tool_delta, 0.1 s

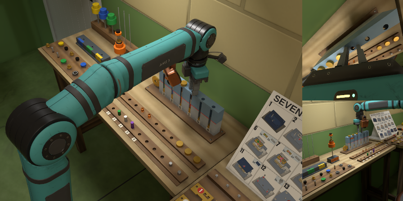R 141 750 827, 0 100 0, 26 0 -96, 24. Camera 885, -1 70 72, 100 1 0

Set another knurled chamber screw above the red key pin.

R500501496500500500512
